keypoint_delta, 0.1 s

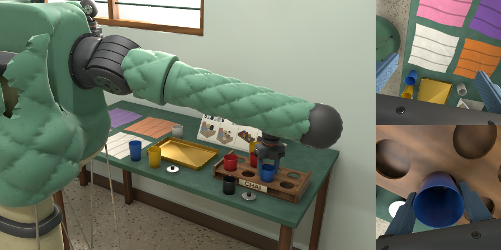R 323 770 1354, -1 100 0, 97 0 22, 58. L -451 402 1822, 0 100 0, 51 0 86, 110. Base. Camera 1626, 0 39 92, 100 -1 0

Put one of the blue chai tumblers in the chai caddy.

R500500501478499494521500504 L500500500500500501500500500 B500500500
